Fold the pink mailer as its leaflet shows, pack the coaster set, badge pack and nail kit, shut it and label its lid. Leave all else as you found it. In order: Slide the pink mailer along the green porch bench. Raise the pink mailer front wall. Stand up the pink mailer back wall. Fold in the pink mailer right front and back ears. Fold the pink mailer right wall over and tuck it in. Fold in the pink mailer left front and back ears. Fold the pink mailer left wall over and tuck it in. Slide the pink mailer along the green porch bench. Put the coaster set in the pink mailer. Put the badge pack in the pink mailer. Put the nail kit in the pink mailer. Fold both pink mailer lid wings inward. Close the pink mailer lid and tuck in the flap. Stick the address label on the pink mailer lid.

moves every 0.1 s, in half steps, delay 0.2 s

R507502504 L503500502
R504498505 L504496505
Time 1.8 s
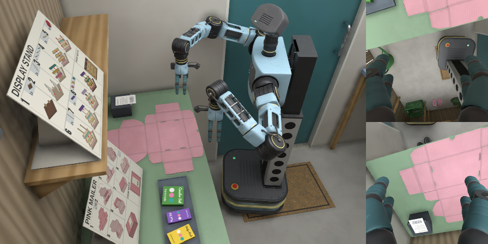C545 R497750572500600500490500401112t519434631i519566631m481566631r481434631e542707638 L532755496500600499510501599112t519566631i519434631m481434631r481566631e585735453

R504490505e501496461 L502488504e497484501
R505478503e499482462 L503476502e497472501
R505464503e499468462 L505460503e498456499
R507450504e499458462 L504446505e497446501
R507438504e501450461 L504434505e495436501
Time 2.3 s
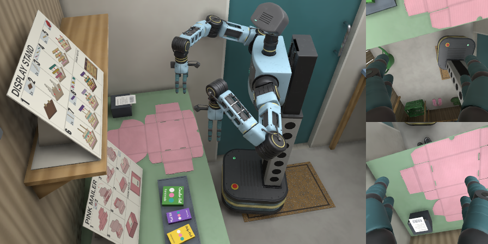C545 R496748572500600501490501401112t519434631i519566631m481566631r481434631e542706638 L532753496500600499510501599112t519566631i519434631m481434631r481566631e585733453

R506434506e501446461 L502434504e495432501
R504436505e502444459 L504434505e496432500
R504442505e501448461 L504440505e497436501
R507444504e501448461 L504440505e497438501
R507444504e501450461 L504442505e497438501
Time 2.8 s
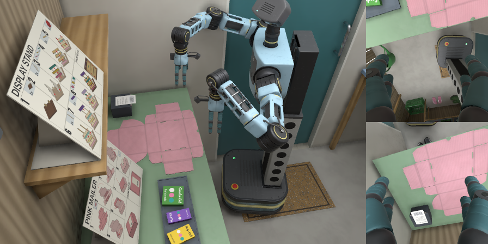C545 R496735572500600500490500401112t519434631i519566631m481566631r481434631e542694638 L532740496500600499510501599112t519566631i519434631m481434631r481566631e585722454

R507444504e501450461 L504442505e497438501
R506444506e499450460 L504442505e497438501
R506444506e499450460 L503440502e497436501
R506446506e499450460 L503442502e497438501
R507444504e500450458 L504442505e497438501
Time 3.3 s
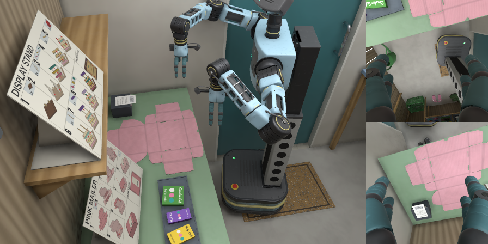C545 R496723572500600500490500401112t519434631i519566631m481566631r481434631e542682638 L532728496500600499510501599112t519566631i519434631m481434631r481566631e585710453

R507446504e500450458 L504444505e497440501
R507446504e500450458 L504444505e497438501
R507446504e500450458 L504442505e497438501
R506450506e499452460 L504446505e498440499
R506458506e498456461 L504454505e500446500
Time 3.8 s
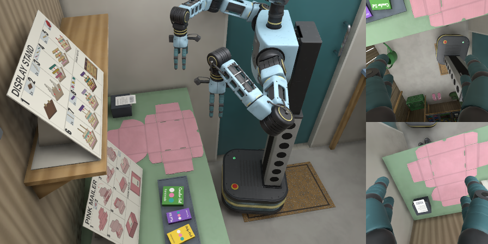C545 R496712572500600501490501401112t519434631i519566631m481566631r481434631e542671638 L532717496500600499510501599112t519566631i519434631m481434631r481566631e585698454

R506472506e498470461 L504468505e500460500
hold
hold
hold
hold
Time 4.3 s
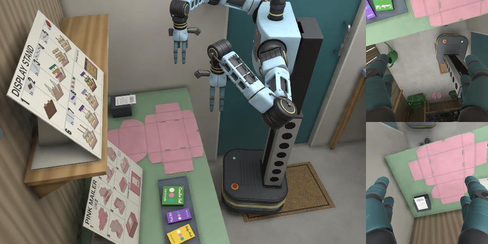C545 R497705572500600500490500401112t519434631i519566631m481566631r481434631e542661639 L532710496500600499510501599112t519566631i519434631m481434631r481566631e586689454

R507500504 B500501501
R507500504 B502506504
B504515509
B506526515
B507535520
B509542525
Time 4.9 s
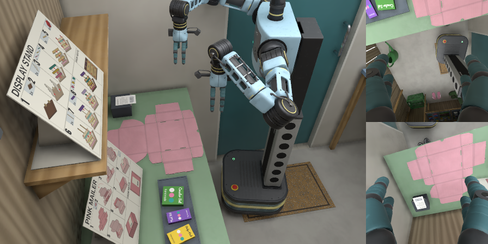C545 R496704569500600500491500400112t519434631i519566631m481566631r481434631e540661635 L532709493500600499509501600112t519566631i519434631m481434631r481566631e586689450

L505502496 B510547528
B511550530
B511552531
B511552532
B510551532
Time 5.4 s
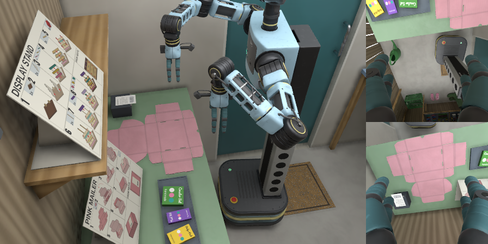C545 R488705535500600500500500400112t519434631i519566631m481566631r481434631e528661604 L531710464499600500500500600112t519566631i519434631m481434631r481566631e593692426

B510547529
B509540524
B508532519
B506524515
B504516510
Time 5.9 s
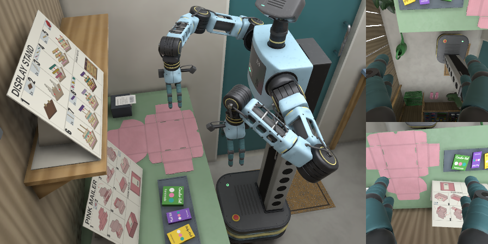C545 R488705494500600501511501401112t519434631i519566631m481566631r481434631e518661570 L539710427501600499489501599112t519566631i519434631m481434631r481566631e600688398

hold
hold
hold
hold
hold
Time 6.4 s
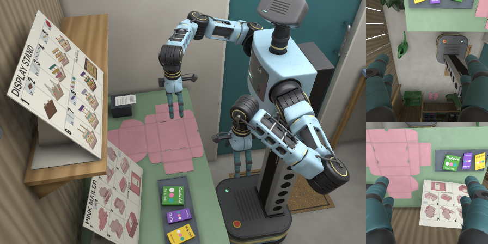C545 R489704483500600501514501401112t519434631i519566631m481566631r481434631e516661560 L542710418500600500486500599112t519566631i519434631m481434631r481566631e604688391

hold
hold
hold
hold
hold
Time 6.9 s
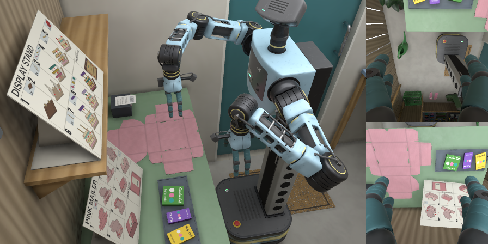C545 R489704483500600501514501401112t519434631i519566631m481566631r481434631e516661559 L542710418500600500486500599112t519566631i519434631m481434631r481566631e604689391

hold
hold
L504502500500500500500
R504504505
R501510505497502501500 L504500505
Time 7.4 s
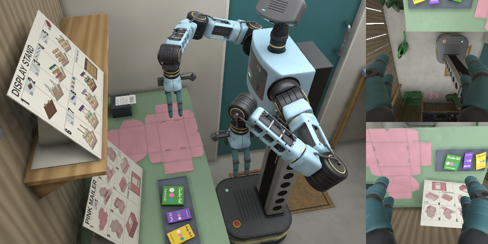C545 R488704484500600500514500401112t519434631i519566631m481566631r481434631e516661559 L542710419500600499486501599112t519566631i519434631m481434631r481566631e604689391

R493522503494508499500e499540462
R486536501488514497500e490564466
R473552498481522496500e485588470
R460568501477532495500e486614477
R444584511473544495500e489630487 Le497498501
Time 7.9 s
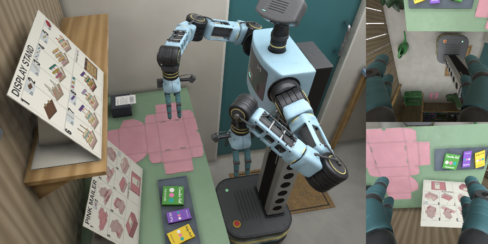C545 R487707483500600498511498401112t519434631i519566631m481566631r481434631e515665560 L542710418500600499486501599112t519566631i519434631m481434631r481566631e604689391

R429604529472558492500e499648495
R415626556473574491500e510656503
R406650590479588488500e525662508
R405676625487598487500e541660513
R416700662498606485500e557652518
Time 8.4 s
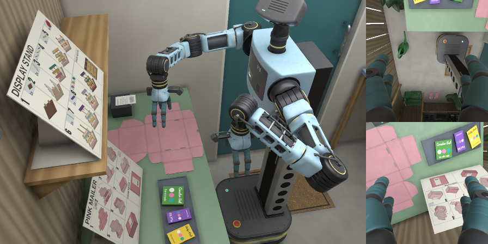C545 R475723485501598480479481404112t519434631i519566631m481566631r481434631e511692564 L542710418500600499486501599112t519566631i519434631m481434631r481566631e604689391

R437716693509608485500e568638523
R467720716519604484500e573620523
R496710722528596484500e574598521
R523686713530584485500e569578518
R537652686531568488500e557556514
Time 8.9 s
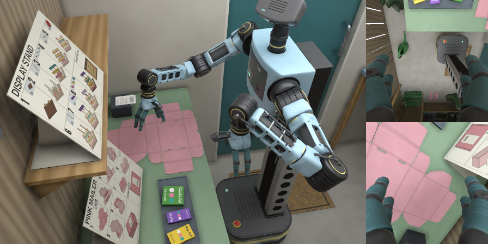C545 R458762515496598479420484442112t519434631i519566631m481566631r481434631e523724574 L542710418500600499486501599112t519566631i519434631m481434631r481566631e604689391

R539612648527550491500e541536506
R531572599519532495500e518516497
R520536552511518497500e503502488
R510514522
hold
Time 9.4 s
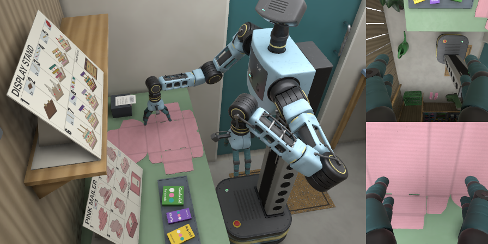C545 R463791551500600498402499482112t519434631i519566631m481566631r481434631e537738581 L542710418500600499486501599112t519566631i519434631m481434631r481566631e604689391

hold
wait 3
R505500503
R507502504
R507502504
hold
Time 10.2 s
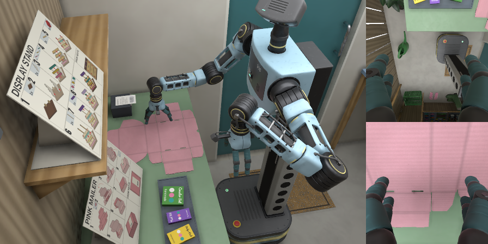C545 R464793553500600500401500485112t519434631i519566631m481566631r481434631e538739581 L542710418501600499486501599112t519566631i519434631m481434631r481566631e604689391

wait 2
L502504504
L502512501500498500500
L499526497501498498500
L500540493500496496500e501522503
L499558490501496494500e500532504
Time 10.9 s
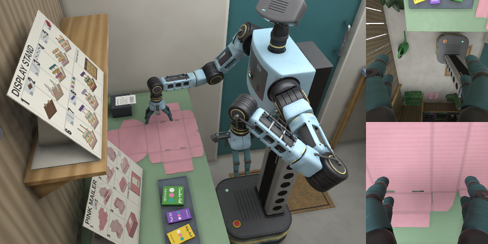C545 R464793553500600500401500485112t519434631i519566631m481566631r481434631e539739581 L542710418501600499485501599112t519566631i519434631m481434631r481566631e604690391

L497574489501496491500e499544506
L498592492501498491500e501552510
L498608499502500489500e499558513
L501622510502504489500e497562517
L502634524501510487500e490568520
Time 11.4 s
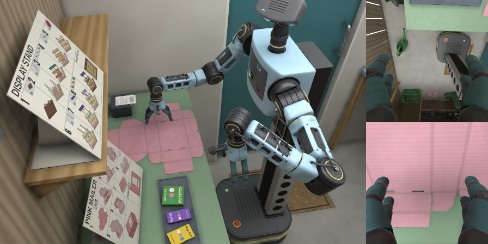C545 R464793553500600500401500485112t519434631i519566631m481566631r481434631e539739581 L541722415505600500483501599112t519566631i519434631m481434631r481566631e605698392

L500644542501516487500e483574525
L499648563500524488500e474578531
L498650585499532490500e464584539
L496644607497542493500e458586547
L495636628497550498500e448586555
